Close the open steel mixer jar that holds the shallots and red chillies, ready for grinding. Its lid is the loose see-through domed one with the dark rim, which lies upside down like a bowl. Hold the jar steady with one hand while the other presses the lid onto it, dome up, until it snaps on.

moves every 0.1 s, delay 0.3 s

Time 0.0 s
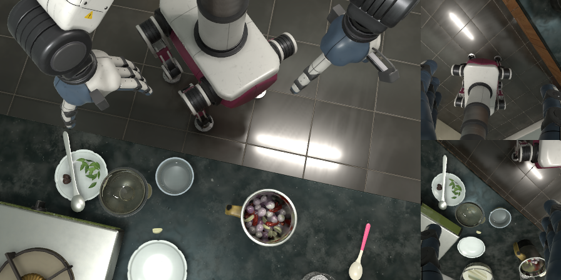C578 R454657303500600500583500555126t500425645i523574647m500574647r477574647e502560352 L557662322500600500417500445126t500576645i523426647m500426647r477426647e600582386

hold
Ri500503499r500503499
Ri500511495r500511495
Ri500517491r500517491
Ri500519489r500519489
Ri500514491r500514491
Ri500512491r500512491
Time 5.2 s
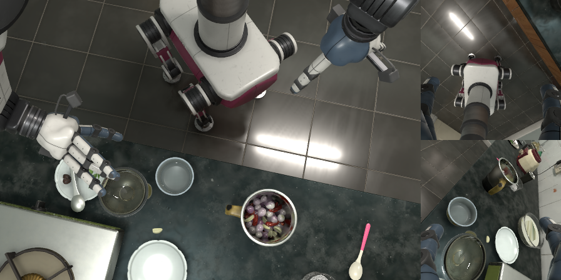C578 R452685282583547469512432428125t500428645i523600631m500570647r477600631e435586312 L557662322500600500417500445126t500576645i523397629m500426647r477397629e600582386

R498508498509517497500
R498508498510516497500
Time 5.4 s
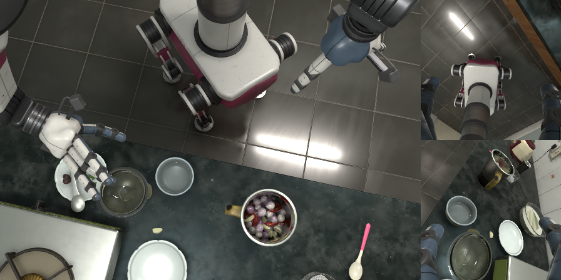C578 R451687281580547463501437422125t500428645i523600631m500570647r477600631e435587311 L557662322500600500417500445126t500576645i523397629m500426647r477397629e600582386

R498508498510516497500
R498509498509517497500e498498502
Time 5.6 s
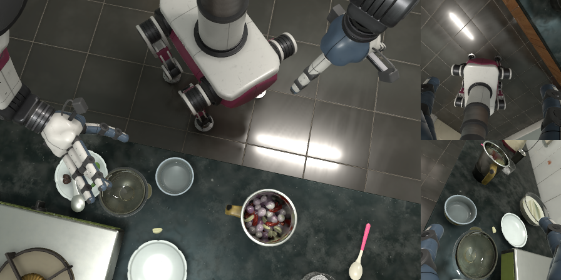C578 R451689281576548456489442419125t500428645i523600631m500570647r477600631e435587311 L557662322500600500417500445126t500576645i523397629m500426647r477397629e600582386

R498508498509517497500e497498503
R498508498509517496500
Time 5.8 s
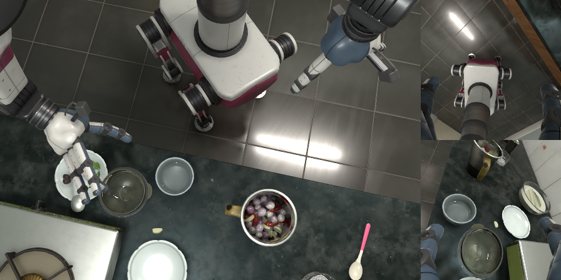C578 R450691280572550451479449417125t500428645i523600631m500570647r477600631e435587311 L557662322500600500417500445126t500576645i523397629m500426647r477398629e600582386

R498508498509516497500
R498509498509516497500
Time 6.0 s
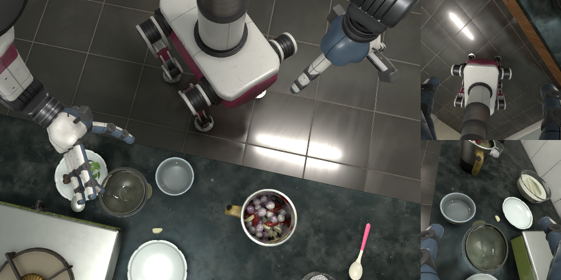C578 R450693280566551446467455417125t500428645i523600631m500570647r477600631e434586312 L557662322500600500417500445126t500576645i523397629m500426647r477397629e600582386

R497509498509517497500
R497509498509517496500
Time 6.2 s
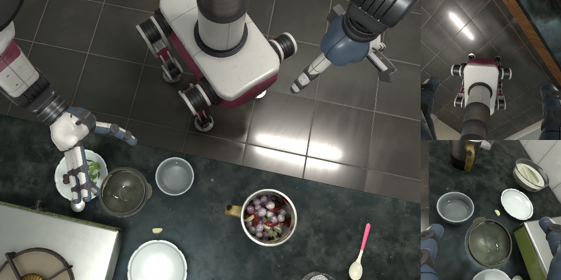C578 R449694279561553441455462419125t500428645i523600631m500570647r477600631e434586312 L557662322500600500417500445126t500576645i523397629m500426647r477397629e600582386

R497509499509517496500
R497509499509517496500
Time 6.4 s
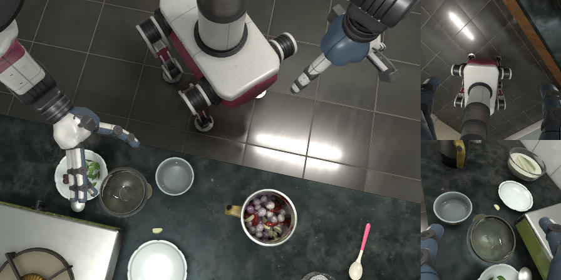C578 R448696279555556438445469422125t500428645i523600631m500570647r477600631e434586312 L557662322500600500417500445126t500576645i523397629m500426647r477397629e600582386

R497509499508517496500
R497509498508517497500
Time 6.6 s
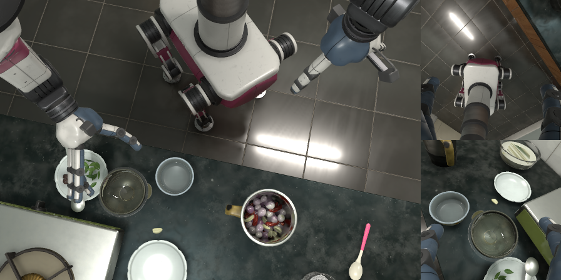C578 R448698278549559436435476428125t500428645i523600631m500570647r477600631e434586312 L557662322500600500417500445126t500576645i523397629m500426647r477397629e600582386

R497509498508518497500
R496510499507518496500
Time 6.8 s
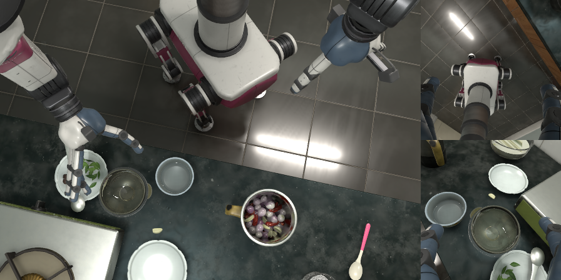C578 R447700278543562434426482436125t500428645i523600631m500570647r477600631e434586312 L557662322500600500417500445126t500576645i523397629m500426647r477397629e600582386

R496510499506518496500
R496509499505516496500
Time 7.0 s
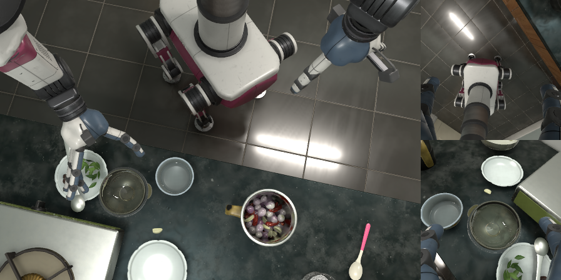C578 R446703277535565433418488445125t500428645i523600631m500570647r477600631e435586312 L557662322500600500417500445126t500576645i523397629m500426647r477397629e600582386

R497508499504513497500
R498506499503511498500
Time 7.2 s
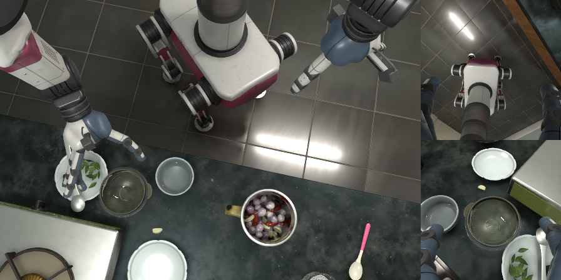C578 R445705277529567432411493456125t500428645i523600631m500570647r477600631e435587312 L557662322500600500417500445126t500576645i523397629m500426647r477397629e600582386

R498505500503508498500
R499503500502505499500
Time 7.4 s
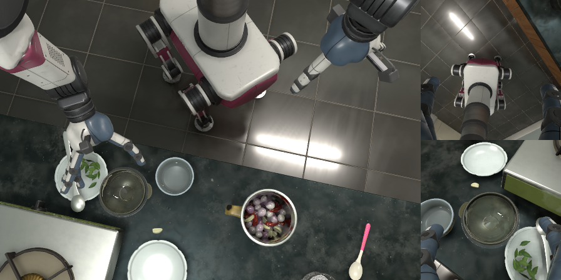C578 R444707277523569431406497466125t500428645i523600631m500570647r477600631e435587311 L557662322500600500417500445126t500576645i523397629m500426647r477397629e600582386

hold
hold
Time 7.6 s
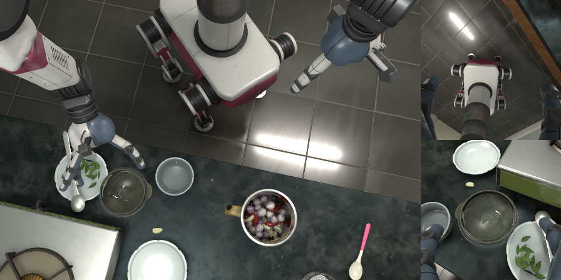C578 R444708277519570431404499473125t500428645i523600631m500570647r477600631e435588311 L557662322500600500417500445126t500576645i523397629m500426647r477397629e600582386

R501501499
R503507496
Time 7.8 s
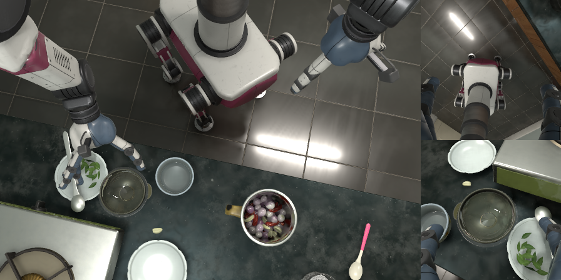C578 R443708277517571431403500476125t500428645i523600631m500570647r477600631e435588311 L557662322500600500417500445126t500576645i523397629m500426647r477397629e600582386

R506513492
R508519488
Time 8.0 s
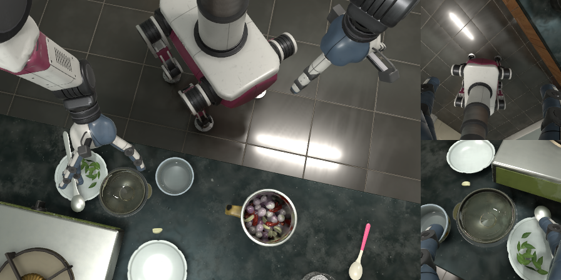C578 R444708277517571432403500476125t500428645i523600631m500570647r477600631e435588311 L557662322500600500417500445126t500576645i523397629m500426647r477397629e600582386

R509522485
R507521486
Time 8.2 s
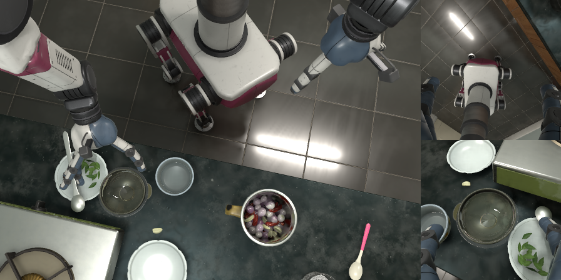C578 R444710275517571431403500476125t500428645i523600631m500570647r477600631e435591309 L557662323500600500417500445126t500576645i523397629m500426647r477397629e600582386

R504516489
R502511492
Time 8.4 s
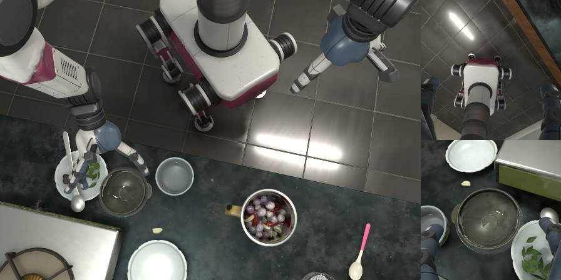C578 R446715273517571431403500476125t500428645i523600631m500570647r477600631e435595307 L557662322500600500417500445126t500576645i523397629m500426647r477397629e600582386

R502508494
R501504496
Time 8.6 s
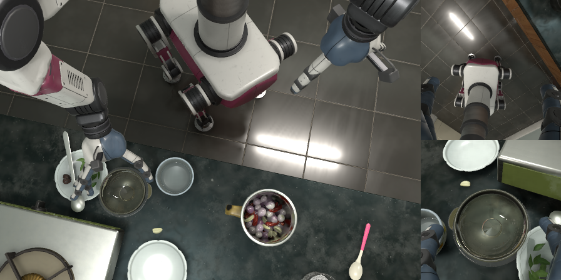C578 R448719270517571431403500476125t500428645i523600631m500570647r477600631e435599305 L557662322500600500417500445126t500576645i523397629m500426647r477397629e600582386

hold
R500500500
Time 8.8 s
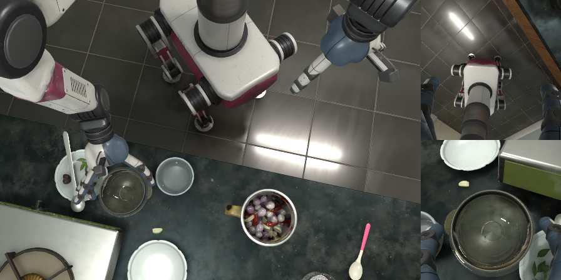C578 R448721268517571431403500476125t500428645i523600631m500570647r477600631e435601304 L557662322500600500417500445126t500576645i523397629m500426647r477398629e600582386

Rt500505500i500502498m500496500r500502498
Rt500513500m500488500
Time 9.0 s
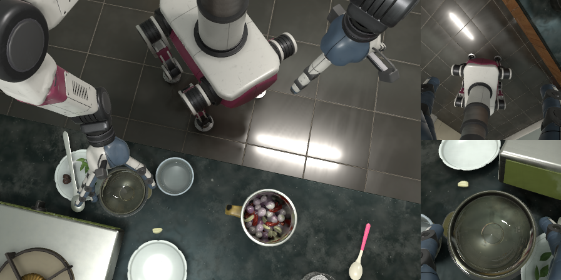C578 R448722267517571431403500476125t500428645i523600631m500570647r477600631e435601304 L557662322500600500417500445126t500576645i523397629m500426647r477397629e600582386

Rm500488500
Rt500511500m500488500
